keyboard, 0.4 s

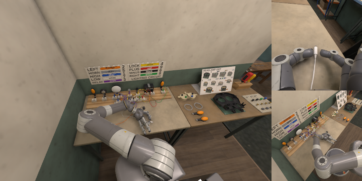R 136 867 459, 82 49 -29, -24 -16 -96, 16, tips 0 -21 158, 30 123 158, 0 19 160, -30 125 157. Base. Camera 889, 0 71 71, 100 0 0

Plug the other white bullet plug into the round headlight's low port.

> d2 f12 s1 x5 thumb 0 4 0 index 0 -1 1 middle 0 -5 0
